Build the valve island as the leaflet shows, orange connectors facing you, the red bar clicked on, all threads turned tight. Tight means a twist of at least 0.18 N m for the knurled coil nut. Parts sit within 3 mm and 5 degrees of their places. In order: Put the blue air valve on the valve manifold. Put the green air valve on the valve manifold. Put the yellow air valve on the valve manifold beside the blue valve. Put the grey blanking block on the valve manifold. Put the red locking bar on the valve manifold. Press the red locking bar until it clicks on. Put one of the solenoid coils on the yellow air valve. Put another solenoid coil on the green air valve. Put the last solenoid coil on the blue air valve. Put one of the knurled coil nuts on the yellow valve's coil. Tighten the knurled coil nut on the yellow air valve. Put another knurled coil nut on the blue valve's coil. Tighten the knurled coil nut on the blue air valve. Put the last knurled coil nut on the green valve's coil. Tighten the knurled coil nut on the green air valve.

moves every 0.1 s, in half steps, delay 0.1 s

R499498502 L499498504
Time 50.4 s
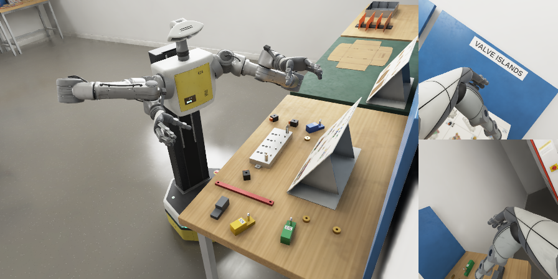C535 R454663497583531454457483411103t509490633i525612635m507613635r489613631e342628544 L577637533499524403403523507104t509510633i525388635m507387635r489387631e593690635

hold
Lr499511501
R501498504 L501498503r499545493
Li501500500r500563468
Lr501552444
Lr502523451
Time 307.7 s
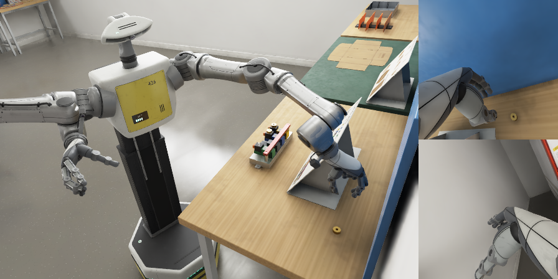C535 R409631409584531454458483411103t509490633i525612635m507613635r489613631e297596456 L585687426501600500403501526039t514477634i525422635m507421635r489457571e532622515

R499526502e505526498 L499526504e494536494
R499542502e505538498 L501540504e494550494
R501550503e508540494 L501550504e494556492
R501552504e511540493 L499552504e494556492
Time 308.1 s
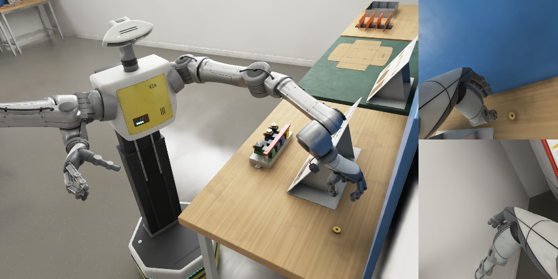C535 R409636409584531454458483411103t509490633i525612635m507613635r489613631e297601456 L584692426501600500403501526039t514477634i525422635m507421635r489457571e532627515

R501546504e508538494 L499546504e494554494
R499540504e505538498 L499540504e494550494
R499538504e505538498 L500538506e494548494
R499538504e505540498 L498538506e494548494
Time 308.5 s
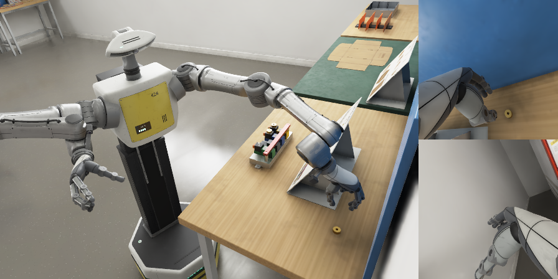C535 R410647409584531454458483411103t509490633i525612635m507613635r489613631e298610455 L585703426501600500403501526039t514477634i525422635m507421635r489457571e532637515

R501540503e506540496 L499540504e494550494
R501540503e506540496 L499542504e494552494
R501542503e506540496 L501542504e494552494
R499538504e503542499 L501540504e494550494
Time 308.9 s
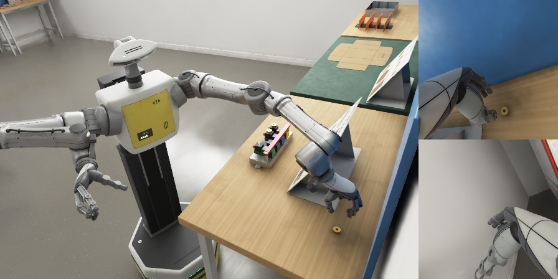C535 R409656409584531454458483411103t509490633i525612635m507613635r489613631e298619455 L584712426501600500403501526039t514477634i525422635m507421635r489457571e532646515

R499530504e500542500 L499530504e496546494
R499516504e500530500 L499516504e496532494
hold
hold
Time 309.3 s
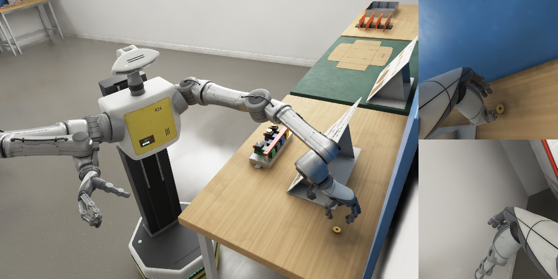C535 R409663409583531454458483411103t509490633i525612635m507613635r489613631e297628456 L585719426501600500403501526039t514477634i525422635m507421635r489457571e532653515

hold
hold
hold
L497500503499502502500
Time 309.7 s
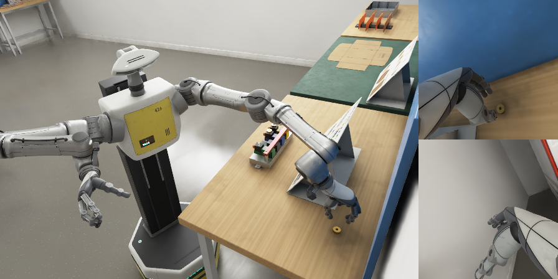C535 R409662409584531454458483411103t509490633i525612635m507613635r489613631e297628456 L585718426501600500403501526039t514477634i525422635m507421635r489457571e532653515

hold
hold
hold
hold
L499512504
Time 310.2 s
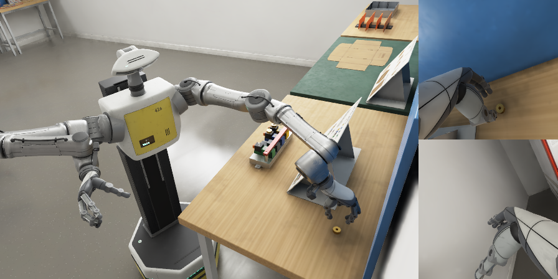C535 R409662409584531454458483411103t509490633i525612635m507613635r489613631e297628456 L584719426500600500404500526039t514477634i525422635m507421635r489457571e532653515

L499528504
L499546504
R501498503 L499556504
L499550504500498500500
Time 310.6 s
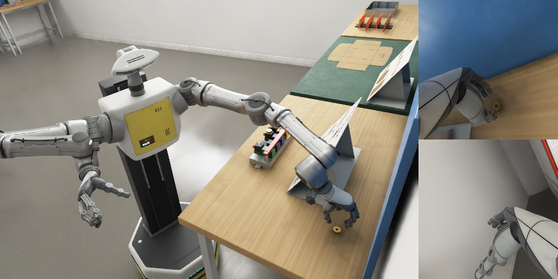C535 R409662409584531454458483411103t509490633i525612635m507613635r489613631e297628456 L584727426500600500404500526039t514477634i525422635m507421635r489457571e531658514

L499538504
L499518504
hold
hold
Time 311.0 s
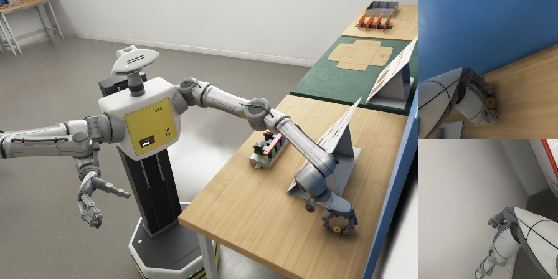C535 R409662409584531454458483411103t509490633i525612635m507613635r489613631e297628456 L584732426500600500403500526039t514477634i525422635m507421635r489457571e530662513

hold
L501504504
L499508504
L499510504
L498508506
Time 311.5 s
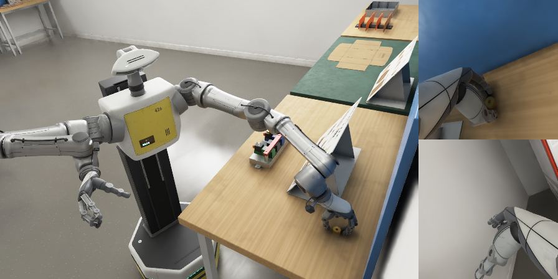C535 R409663409584531454458483411103t509490633i525612635m507613635r489613631e297628456 L584734426500600500403500526039t514477634i525422635m507421635r489457571e530662513

L498508506500502500500
Li501500500
L501500504500500500500
hold
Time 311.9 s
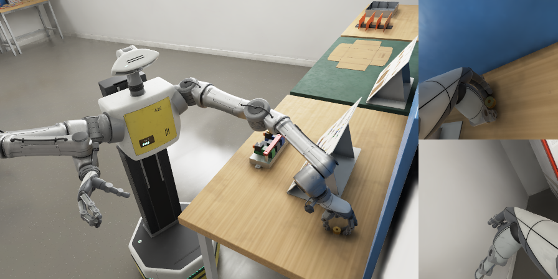C535 R409662409584531454458483411103t509490633i525612635m507613635r489613631e297628456 L584734426500600500403500526039t514477634i526421635m507421635r489457571e531662513

Lt500501500
L499500504
hold
Lt500501501
Li499500500
Lt500497500i499504500m500504500
L498500506t501494500i500507500m500507500
Lt502490500i500510500m500510500
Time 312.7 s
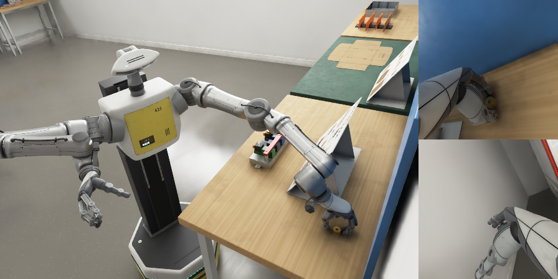C535 R409662409584531454458483411103t509490633i525612635m507613635r489613631e297628456 L584733426500600500403500526038t514477634i525423635m507422635r489457571e531662513

Lt502490500i500504500m500505500
Lt501495500i500505500m500505500
Lt500498499i500501500m500501500
L499500502500500500500t501485495i499508498m499508497r500500498
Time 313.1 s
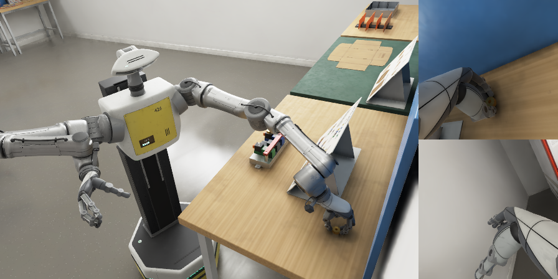C535 R409662409584531454458483411103t509490633i525612635m507613635r489613631e297628456 L584733426500600500403500526022t515469635i526431635m507431635r489457571e531662514

Lt503472489i498513495m499513494r500500497
Lt503470489i498514495m499514494r500500497
Lt503471489i498515495m499514494r500500497
L501486504t502472489r500500497
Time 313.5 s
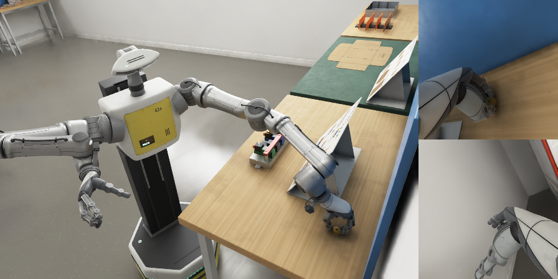C535 R409663409584531454458483411103t509490633i525612635m507613635r489613631e297628456 L584734426500600500403500526017t516466633i526433635m506433635r489457568e531662513

L499468504t502474490i497514495m500513494r500500497
L487444508500496500500t501478492i498512496m501511495r500499497
L470424513500490500500t501481493i498510496m500510496r500499497
L446424522500486500500t500483494i498509497m500508497r500499497
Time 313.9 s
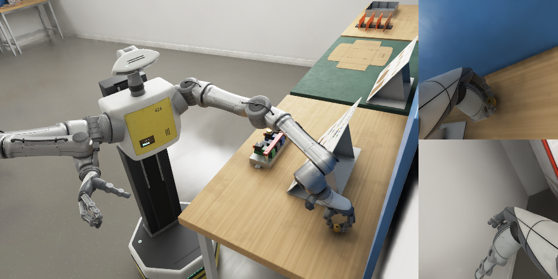C535 R410663409584531454458483411103t509490633i525612635m507613635r489613631e297628456 L583726426500600500403500524017t516466634i526433635m507433635r489456564e532654516

L423438533502482501500t500485495i498508497r500499497
L410454545502480501500t500484495i499508498
L410464554501480503500t500482494i499509497r500499499
L411470560501482503500t500482494m500509496r500499499
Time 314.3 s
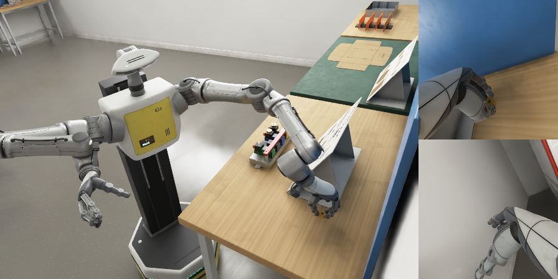C535 R409662409584531454458483411103t509490633i525612635m507613635r489613631e297628456 L569716432501600499401501514018t516466634i525433635m507433635r489455561e535643521

L415474568503482503500t500482494
L421478576504482501500t500481494i498510497
L426482580504480501500t500480494m499510496
L432484587503480503500t500480494
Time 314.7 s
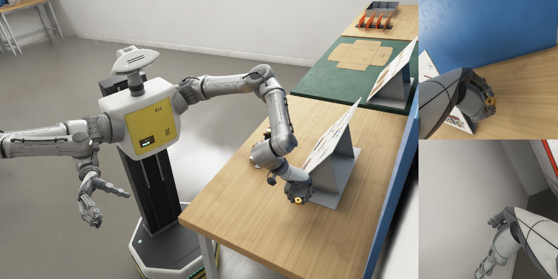C535 R409662409584531454458483411103t509490633i525612635m507613635r489613631e297628456 L552710445501600499400501501017t516466633i526433635m507433635r489454560e537633528

L437486590501482503500t500481494m499509496
L443488597501482503500t500482494i498509497
L451488599504482501500t500483494
L459490602504482501500t500483494i499509497e511478542
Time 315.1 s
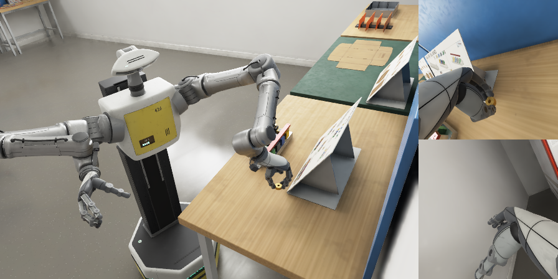C535 R409663409584531454458483411103t509490633i525612635m507613635r489613631e297628456 L539708463501600498401500488017t516466634i525433635m506433635r489454560e540626537

L465492607504482501500t500483494m500508497e512480546
L473494609503482503500t500481494m500509497e515484554
L479496611503482503500t500481494i498510497
L485496611502482501500t500481494m500509496
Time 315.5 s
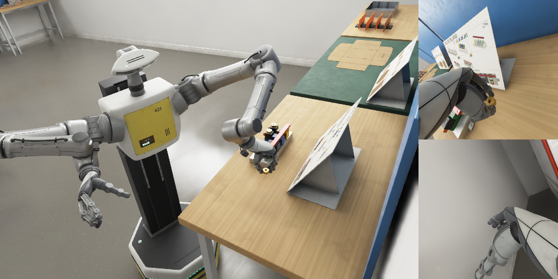C535 R409663409584531454458483411103t509490633i525612635m507613635r489613631e297628456 L531706484500600499403500476017t516466634i526433635m506433635r489454560e543622548

L489496612502482501500t499482494i498509497
L496498611502482501500t499483494
L501500613504482501500t499483494
L508502613504482501500t499482494
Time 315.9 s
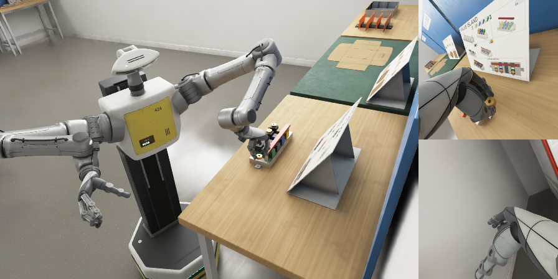C535 R409662409584531455458483411103t509490633i525612635m507613635r489613631e297627456 L529706509500600499407500462017t516467634i525433635m507433635r489454560e547621567

L512502612502482501500t499480494i499510497
L516504607502482501500t499479493m500509496e504506599
L520506602502482501500t499479493
L516514577502484501500t499481494
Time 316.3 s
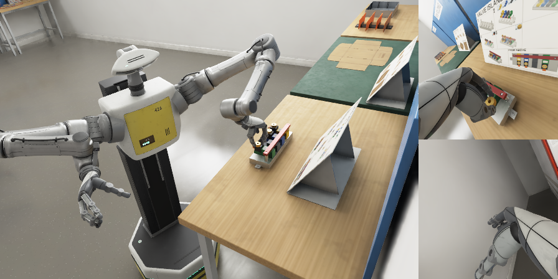C535 R410662410584531455458483411103t509490633i525612635m507613635r489613631e297627456 L531706529500600499412500453017t516466634i526433635m507433635r489454560e548622583

L510524546502488501500t499482494i498509497
L504520518t499483494m499508496
L502508505t499483495i498508497m499508497
L499500502t499483495
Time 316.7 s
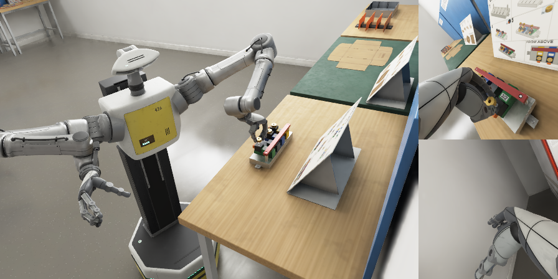C535 R410662410584531454458483411103t509490633i525612635m507613635r489613631e297627456 L534710539499600500416499446017t516467634i526433635m507433635r489454560e548625593

Lt499481494i498509497m500509497
Lt499481494
Lt499481494
Lt499482494
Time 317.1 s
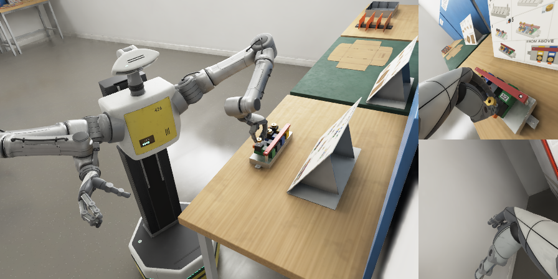C535 R410662410584531454458483411103t509490633i525612635m507613635r489613631e297627456 L534710540500600500416500446017t516467634i526433635m507433635r489454560e548625593

Lt499483494m499508496
Lt498483494
L498498499t498483494
Lt499480494i498510497m500509497
Lt499478492i498511496m500510496
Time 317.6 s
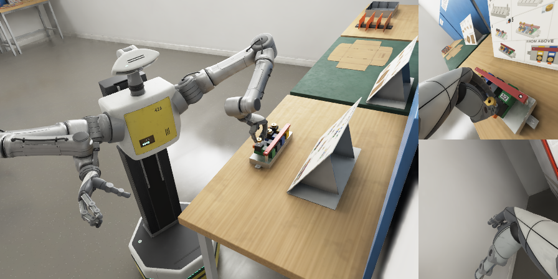C535 R410662410584531454458483411103t509490633i525612635m507613635r489613631e297627455 L534710539500600500416500446017t516467633i526433635m506433634r489454560e548625593

L500500500t499477492
Lt499478492i498512496m500511495
Lt499479493
L497502501t498480494i498511497m499510496
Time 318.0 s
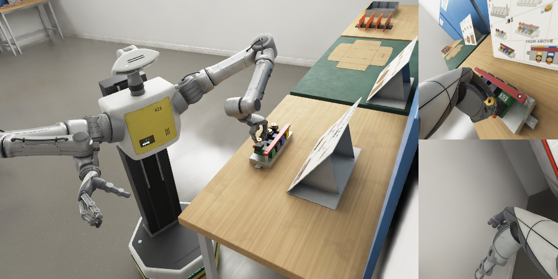C535 R410662409584531454458483411103t509490633i525612635m507613635r489613631e297627455 L534711539500600500416500446017t516466633i525433635m507433635r489454560e549625593

L498504499t498480494m499510496
L498506499t498481494i499510497m499509497
L500508500t498483495i499509497m500508497
L499508502t497485495i499508497m500507497
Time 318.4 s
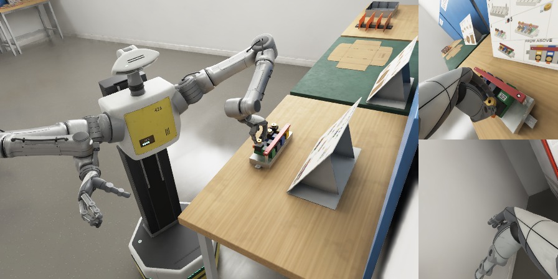C535 R410662409584531454458483411103t509490633i525612635m507613635r489613631e297627455 L534712539500600500416500446017t516467634i526434635m506433635r489454560e549626591

L499508502t497487496i499507497m500506497
L499508502t497488497i499506498m500506498
L499508502t497486496
Lt497484495i498507498m500507497
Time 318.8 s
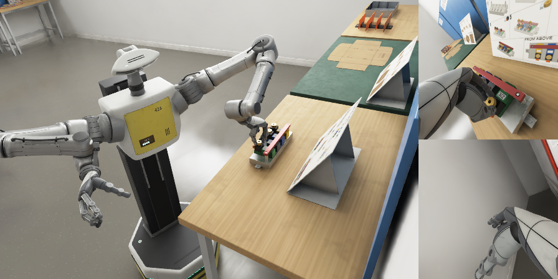C535 R410662410584531454458483411103t509490633i525612635m507613635r489613631e297627455 L534714539500600500416500446018t516467634i526434635m507433635r489454560e549626591

Lt497484495
L499502502500498500500t497484495
Lt497483494i499508497
Lt497482494i499509497m500508497
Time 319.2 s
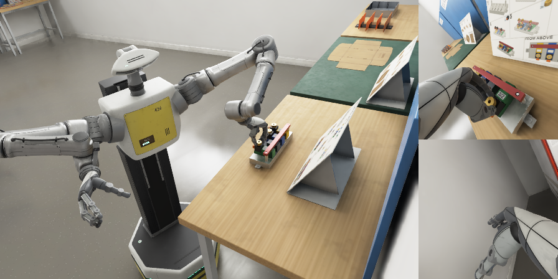C535 R410662410584531454458483411103t509490633i525612635m507613635r489613631e297627455 L534714539500600500416500445018t516467634i525434635m507433635r489454560e549626590

L499500502t497485496i499508498m500507498
L500498500t497486496i499506498m500506498
L500496500501488498500t498491498i499504499m500504499
L500496500499450497500t499498499i500501499m500501499
L500496500498414499500t500500499i500499500m500500499e505506466
L502496501500396500500m500500499
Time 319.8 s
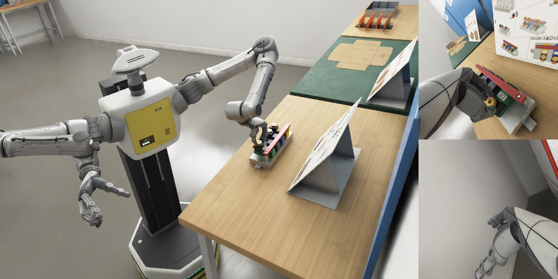C535 R409662410583531454458483411103t509490633i525612635m507613635r489613631e297627456 L534714539501600500431500428020t515469634i526434635m507432635r489454560e550627586

L501498503500394500500t500499500i500499500m500499500
L499500504499394502500t500501500i500499500e504514499
L501498504499394502500t500502500i500497500m500498500
L501498503499394502500
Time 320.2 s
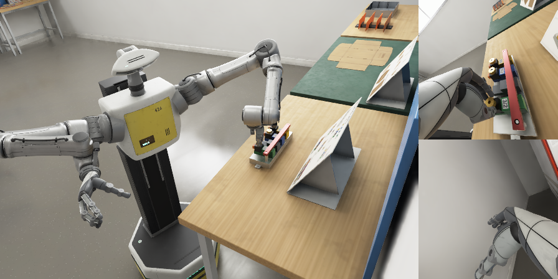C535 R410662409584531454458483411103t509490633i525612635m507613635r489613631e297627456 L534713539501600500490500400022t515470634i526432635m507430635r489454560e551629585

L501500503500394500500
L501500503500394500500i500498500m500499500r500502504
L501498504497394501500r500502505e492508561
L501500504497394501500r500501505
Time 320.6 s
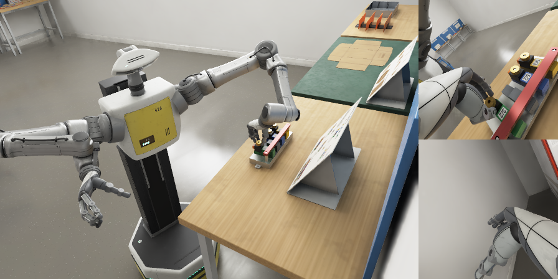C535 R410662409584531454458483411103t509490633i525612635m507613635r489613631e297627456 L534713539501600501561500421026t515471634i526429635m507428635r489454561e551633593

L499500504497396501500t500499501i500501501m499502500r500501508
L499500504498394499500t500497501i500503501m499500500
L499498504498404499500i500504500
L499498504497434501500t500496499i499502499m500503499r500500501
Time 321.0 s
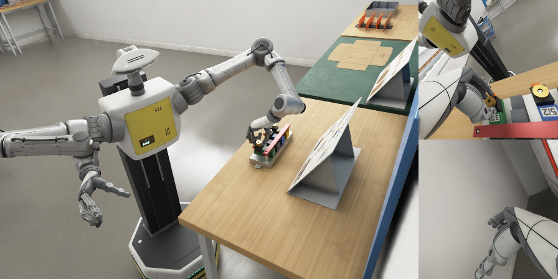C535 R410662410584531454458483411103t509490633i525612635m507613635r489613631e297627456 L534714539501600501599499484025t515470634i526429636m507428635r489457570e548634608

L499498502496480501500t501486495i498506497m500509497r500500498
L498500499497542501500t502476491i498511496m500513495r500500497
L499498497498590499500t503471487i498515495m499516493r500500497e526490418
L499498497500612500500t503470487i498516495m499516493r500500497
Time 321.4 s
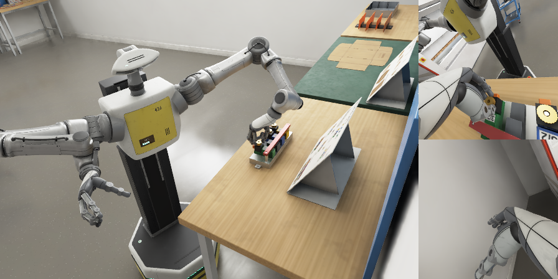C535 R410662410584531454458483411103t509490633i525612635m507613635r489613631e298627455 L534714539500600500600500501018t516465633i525432634m507430635r489457569e546635613

L498498499501616498500t503471487r500500497
L496498501501616498500t502472488m500517493r500500497
L496498501501616498500t502474489i498514495m501515494r500499497e510486423
L496498499503616499500t501477491i498512496m501513495r500499497
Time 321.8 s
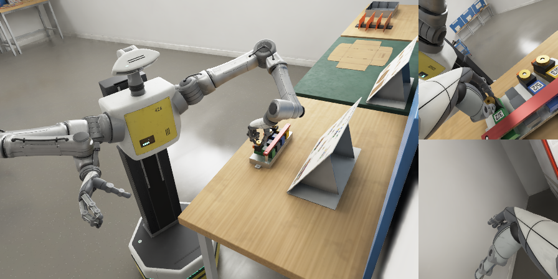C535 R410663409583531454458483411103t509490633i525612635m507613635r489613631e297627455 L534714539500600499570499429016t516464633i526433635m505431634r489457566e551633596

L496498499503616499500t501480493i498509497m501511496r500499497
L497498501501616498500t500484495i498507498m500509497r500499497e497482461
L497498501501616498500t500486496i498506498m500508497
L497498501501616498500t500488496i499505498m500507497r500499499
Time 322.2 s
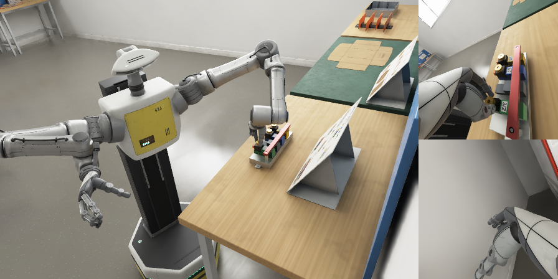C535 R410663409583531454458483411103t509490633i525612635m507613635r489613631e297627456 L534714538499600499496499400017t516465633i526433635m507431635r489455562e551630586

L497498501501604498500t500492498i500504499m500504499
L499498502501570498500t500498500i500501500m500501500e494486506
L499498502501522498500t500501500i500500501m500499500r500501501
L499496502501458498500i500499500
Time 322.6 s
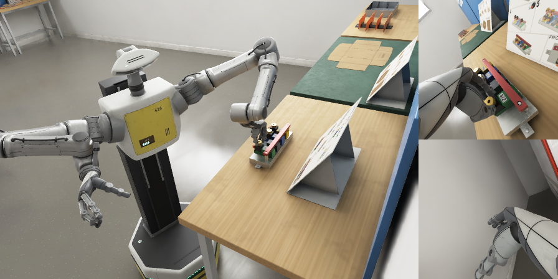C535 R409662410584531454458483411103t509490633i525612635m507613635r489613631e297627456 L534714538500600500433500426019t516466634i526432635m507430635r489454561e550627587

L501498503500410500500m500499500
L502498501500390500500t500500499i500499500m500499500
L501498503500386500500t500502500i500497500m500498500e505516504
L501498504500386500500
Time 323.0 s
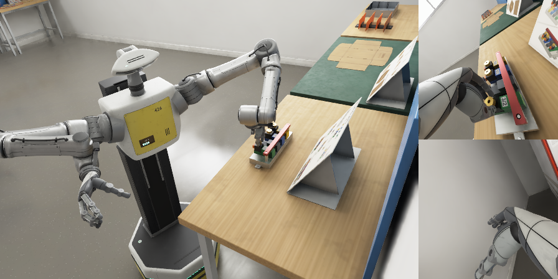C535 R410663409583531454458483411103t509490633i525612635m507613635r489613631e297627455 L534713538501600500476500403022t516467633i526431635m507428635r489455562e551629585

L501498504497384501500t500501500i500499499
L501500504497386501500t500502500r500500503
L501500504497386501500i500499501m500501500r500501506e494510561
L501502504499386502500t500502501i500499501r500501506
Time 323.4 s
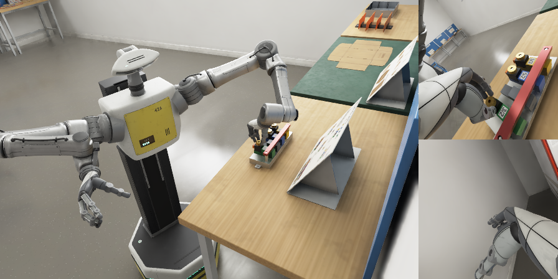C535 R410662410584531454458483411103t509490633i525612635m507613635r489613631e297628456 L534713539501600500555500416025t515469633i526429634m507427635r489455562e551633592

L499500504497386501500t500500501m500502500r500501507
L499500504498386499500t500497501i500504500m500505500
L499498504498396499500t500499500i500501500m500501500
L499498504497430501500t501489497i499506498m500505498r500500499
